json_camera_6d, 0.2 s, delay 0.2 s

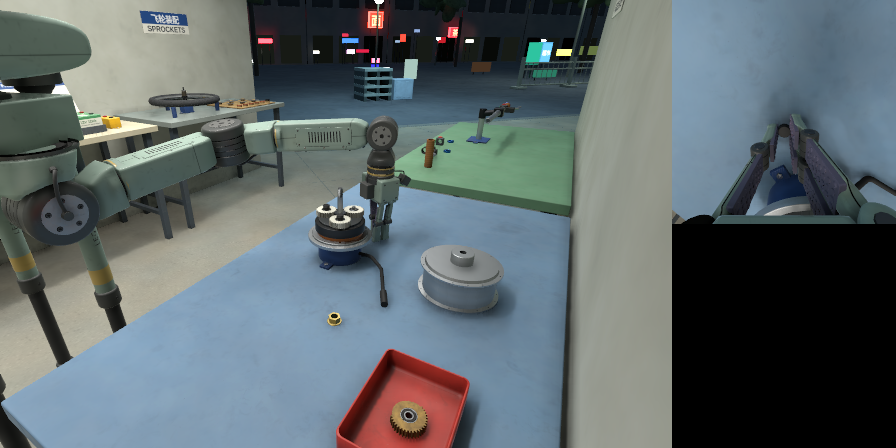R 104 20 923, 0 91 42, 48 37 -79, 14. Base. Camera 1234, 0 -90 -43
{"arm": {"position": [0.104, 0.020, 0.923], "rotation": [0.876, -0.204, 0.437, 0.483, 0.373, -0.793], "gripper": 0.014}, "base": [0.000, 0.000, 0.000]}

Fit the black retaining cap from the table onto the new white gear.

{"arm": {"position": [0.104, 0.014, 0.920], "rotation": [0.876, -0.204, 0.437, 0.482, 0.374, -0.792], "gripper": 0.000}, "base": [0.000, 0.000, 0.000]}
